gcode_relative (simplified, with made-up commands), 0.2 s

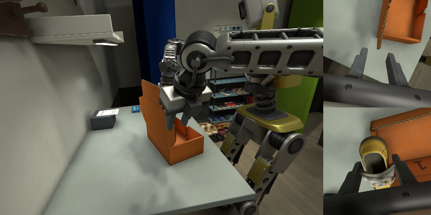R 451 -90 122, 15 2 -99, -19 98 -1, 55. L 496 226 210, 8 -45 -89, -98 -17 0, 36. Base. Camera 617 600 412, -20 -91 -36, -97 24 -7

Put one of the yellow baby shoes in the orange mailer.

T1 G91 G1 X-8.1 Y57.0 Z-0.1 A0.0 B-0.3 C0.7 S45.9
